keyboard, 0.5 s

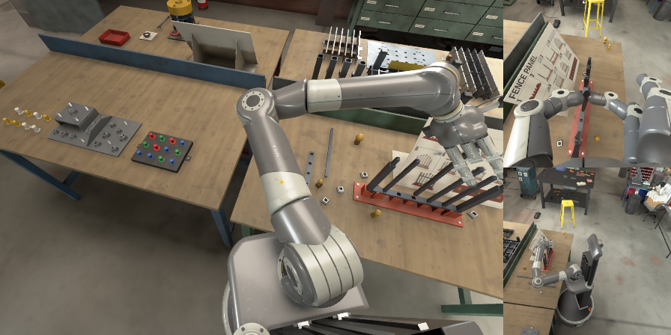R 610 504 374, 77 62 -16, -18 -2 -98, 5, tips 0 -17 157, 30 95 176, 0 11 159, -30 95 176. Base. Head -10 58. Camera 888, 0 85 53, 100 0 0

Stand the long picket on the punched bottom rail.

> d18 f11 s15 e5 l1 x5
